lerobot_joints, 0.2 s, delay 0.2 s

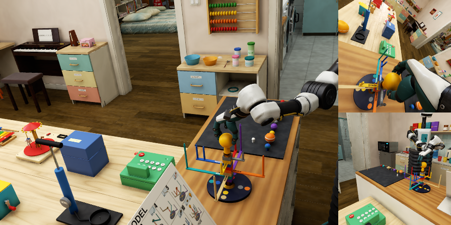R joints 60 -13 44 -44 -97 75, 645 -203 236, 0 0 -100, 29 -96 0, 48, tips 14 15 124, 24 78 125, 6 78 125, -10 41 60, -22 40 54. Torso joints 443. Base. Camera 1170 646 894, -31 -83 -46, -90 41 -13
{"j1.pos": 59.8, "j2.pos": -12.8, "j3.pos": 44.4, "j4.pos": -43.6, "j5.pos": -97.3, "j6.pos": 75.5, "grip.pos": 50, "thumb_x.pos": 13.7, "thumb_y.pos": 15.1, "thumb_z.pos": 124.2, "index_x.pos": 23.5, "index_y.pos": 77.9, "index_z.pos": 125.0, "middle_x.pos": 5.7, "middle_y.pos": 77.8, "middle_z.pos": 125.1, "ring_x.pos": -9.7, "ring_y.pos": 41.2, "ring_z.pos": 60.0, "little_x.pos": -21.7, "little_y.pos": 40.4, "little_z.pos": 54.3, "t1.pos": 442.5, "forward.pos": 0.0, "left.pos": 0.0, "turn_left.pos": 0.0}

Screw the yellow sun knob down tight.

{"j1.pos": 63.9, "j2.pos": -12.8, "j3.pos": 36.1, "j4.pos": -43.5, "j5.pos": -99.7, "j6.pos": 85.8, "grip.pos": 34, "thumb_x.pos": 16.7, "thumb_y.pos": 24.1, "thumb_z.pos": 123.2, "index_x.pos": 23.2, "index_y.pos": 73.7, "index_z.pos": 124.5, "middle_x.pos": 5.8, "middle_y.pos": 72.9, "middle_z.pos": 124.2, "ring_x.pos": -10.7, "ring_y.pos": 42.8, "ring_z.pos": 57.2, "little_x.pos": -21.8, "little_y.pos": 41.7, "little_z.pos": 51.0, "t1.pos": 442.5, "forward.pos": 0.1, "left.pos": 0.0, "turn_left.pos": 0.0}
